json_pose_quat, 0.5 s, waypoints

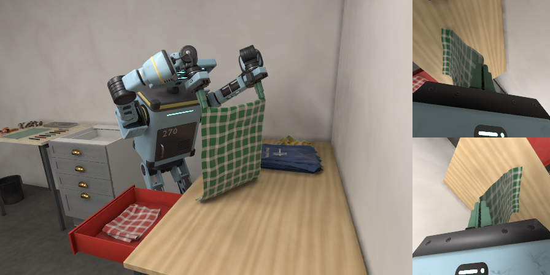R 563 -127 1277, 41 0 -91, -91 -1 -41, 2. L 563 207 1277, 41 -1 -91, 91 0 41, 2. Base. Camera 1383 -716 1448, -78 56 -29, 60 80 -5
{"right": {"position": [0.563, -0.127, 1.277], "rotation": [0.148, -0.695, 0.689, -0.146], "gripper": 0.002}, "left": {"position": [0.563, 0.207, 1.277], "rotation": [0.149, 0.691, 0.692, 0.144], "gripper": 0.002}, "base": [0.000, 0.000, 0.000]}

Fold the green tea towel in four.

{"right": {"position": [0.601, -0.127, 1.241], "rotation": [0.171, -0.689, 0.683, -0.173], "gripper": 0.001}, "left": {"position": [0.600, 0.207, 1.241], "rotation": [0.175, 0.686, 0.686, 0.170], "gripper": 0.000}}
